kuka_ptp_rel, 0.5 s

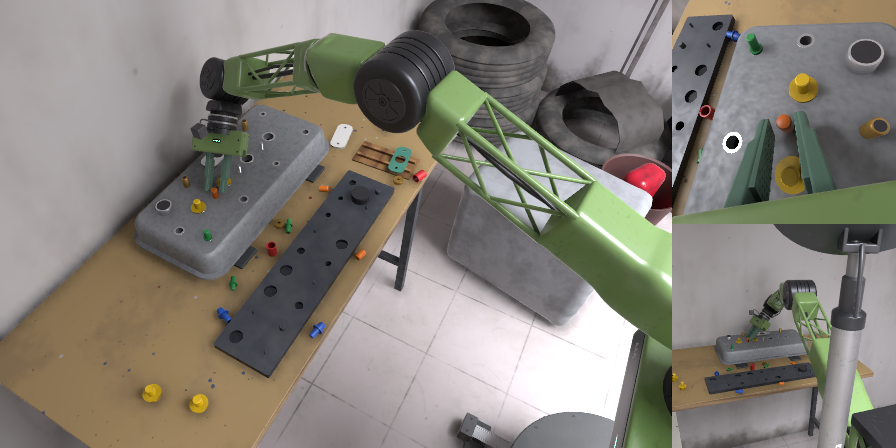R joints 7 65 53 39 86 -129, 1069 31 98, -23 67 -71, 94 34 1, 22. Torso joints 623. Camera 459 569 933, 31 -55 -77, -87 -49 0

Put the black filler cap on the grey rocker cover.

PTP_REL {A1 1.64, A2 -8.66, A3 14.53, A4 -7.38, A5 -9.83, A6 -5.22}
GRIP(49.2)
